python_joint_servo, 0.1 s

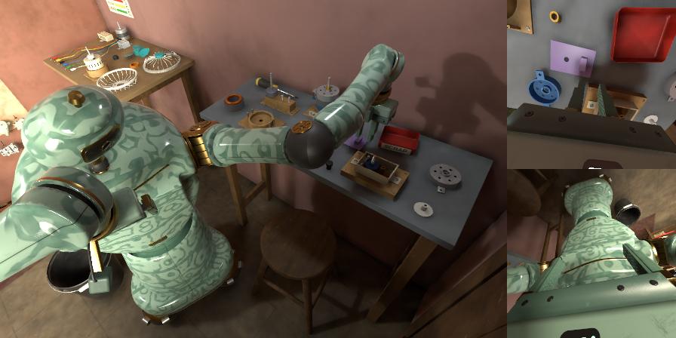R joints 147 11 -80 90 -73 130 -133, 367 3 202, -52 0 -86, -1 -100 0, 110. L joints 138 19 77 90 30 116 -44, 343 648 68, 0 1 -100, 95 31 0, 24. Torso joints 73. Base. Camera 738 112 610, -62 28 -73, 50 86 -10
right.servo_j([2.570, 0.186, -1.402, 1.574, -1.265, 2.275, -2.316])
right.gripper.move(0.110)
left.servo_j([2.402, 0.340, 1.341, 1.579, 0.527, 2.023, -0.762])
left.gripper.move(0.024)
torso.move(0.073)
base.move(0.000, 0.000, 0.000)

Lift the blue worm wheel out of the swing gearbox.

left.servo_j([2.407, 0.249, 1.335, 1.560, 0.472, 2.092, -0.703])
